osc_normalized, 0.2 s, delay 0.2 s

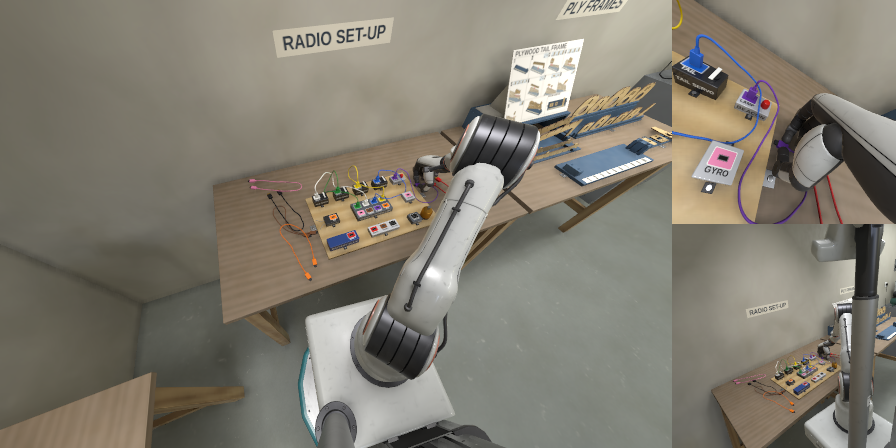R 626 -402 -4, 0 3 -100, 100 -8 0, 0, tips 25 51 153, 26 81 155, 9 62 100, -14 57 89, -30 56 80. Base. Camera 12 136 715, 57 -14 -81, -25 -97 0

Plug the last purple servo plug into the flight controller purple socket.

[0.000, -0.003, 0.098, 0.000, 0.000, 0.000, 1.00, 0.002, 0.006, 0.001, 0.000, -0.008, -0.002, 0.000, 0.001, -0.023, 0.001, 0.006, -0.023, -0.004, 0.006, -0.015, 0.000, 0.000, 0.000]
